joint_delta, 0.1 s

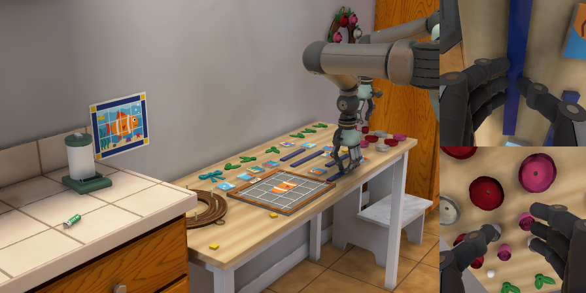R joints 100 33 -126 61 -66 22 39, 654 -362 825, 1 1 -100, 15 99 1, 39, tips 0 -29 145, 23 27 146, 0 27 146, -23 27 146. L joints 89 4 -114 86 -66 1 0, 491 -23 744, 0 0 -100, 99 13 0, 9, tips 0 14 144, 23 -13 147, 0 -13 147, -23 -13 147. Torso joints 670. Base. Camera -526 1436 1410, 72 -62 -32, -66 -75 -3

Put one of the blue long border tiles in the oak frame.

R500500500499500500500501t500499501i500501500m500501500r500501500 L500500499499500499500491t500494498i500504498m500504499r500504499
